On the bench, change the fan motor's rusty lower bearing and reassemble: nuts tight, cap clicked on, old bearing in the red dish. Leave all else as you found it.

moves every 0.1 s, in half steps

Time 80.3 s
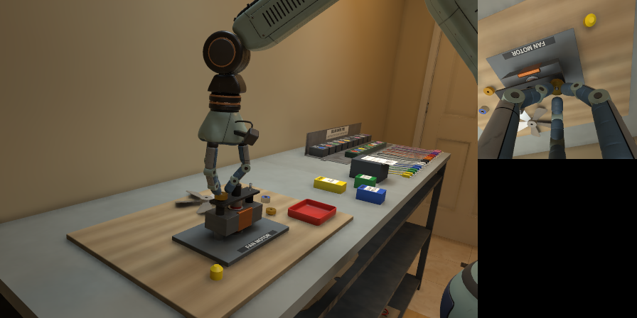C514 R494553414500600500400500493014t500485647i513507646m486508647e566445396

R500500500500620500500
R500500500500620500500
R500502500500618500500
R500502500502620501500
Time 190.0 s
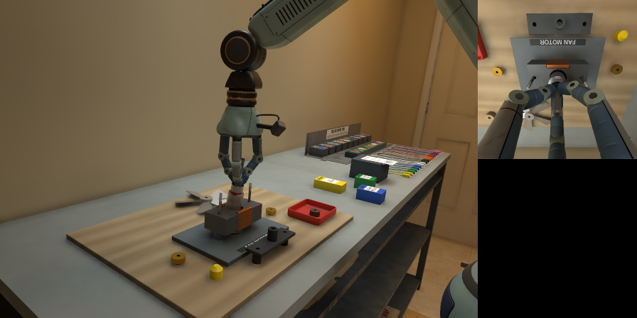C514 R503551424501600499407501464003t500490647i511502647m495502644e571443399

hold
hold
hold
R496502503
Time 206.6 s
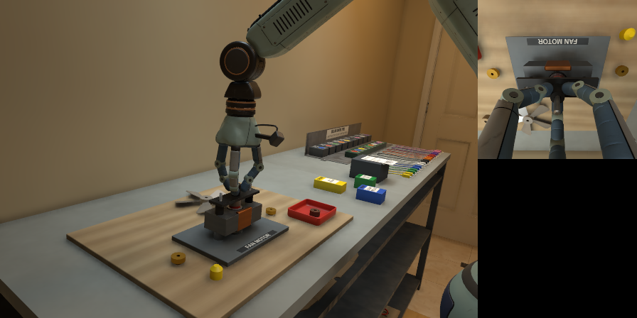C514 R502556424501600500407500464017t500484646i514508646m486509646e569444400

Rt500495500i504502500m496503500
Rt500493500i506503500m494503500
Rt500495500i504502500m496502500
hold
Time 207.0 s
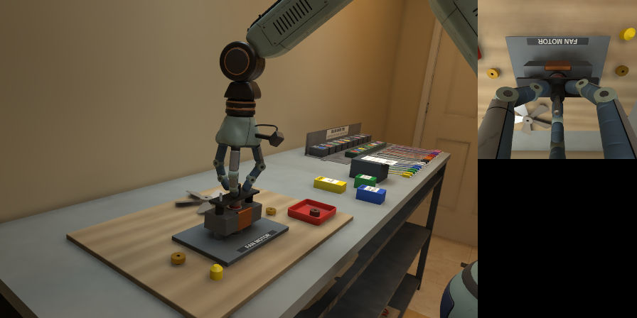C514 R502556424501600500407500464029t500477646i519511646m481511646e569444400

hold
hold
R500476500
R500450500
R500436500
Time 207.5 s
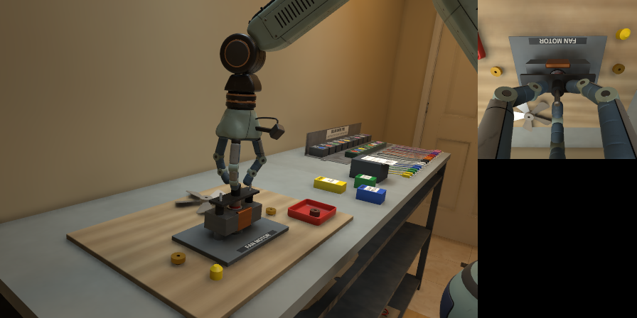C514 R502551424501600500407500464030t500477646i520511646m480512646e572442399

R497442496t500497500i502502500m497501500
R486462484
R472486468
R456516446
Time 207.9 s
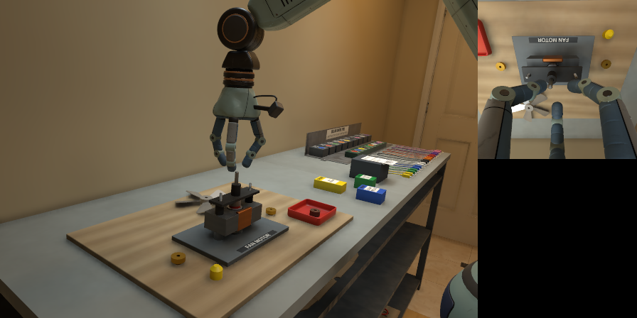C514 R500542422500600500407500464035t500474646i521513646m478512646e573441397

R440538427i501500500
R435554420
R435566420499500502500
R440574427
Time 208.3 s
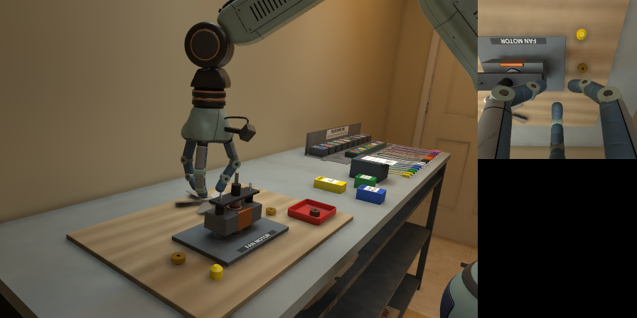C514 R486553404501600500407501464036t500474646i522513646m477513646e561448392

R446578434
R461570453
R478556473
R492530489
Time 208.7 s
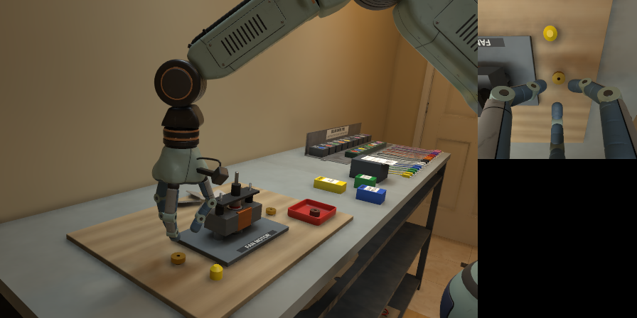C514 R478568393501600500407501464036t500474646i523513646m477513646e551458389

hold
hold
hold
R499520502
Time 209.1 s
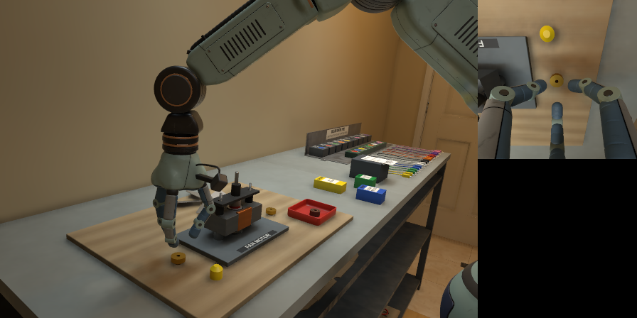C514 R478569393500600500407500464036t500474646i523513646m477513646e550458389

R498538504500498500500
R499542502
R499536502
R502530501
